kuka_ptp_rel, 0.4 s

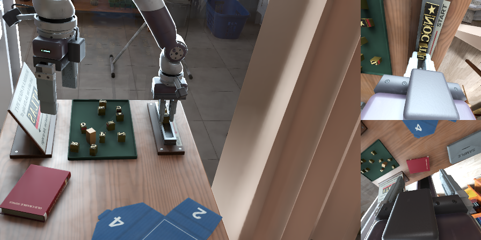R joints -30 15 20 113 0 32 30, 349 -23 1088, 0 0 -100, 0 -100 0, 94. L joints 20 76 13 59 -1 32 88, 519 361 832, 0 1 -100, 95 31 0, 20. Torso joints 837. Base. Camera 619 -662 1485, -5 84 -54, 99 13 12

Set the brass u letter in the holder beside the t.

L: PTP_REL {A1 0.80, A2 0.98, A3 -0.18, A4 -0.88, A5 0.02, A6 0.08, A7 -0.82}
L: GRIP(0.2)
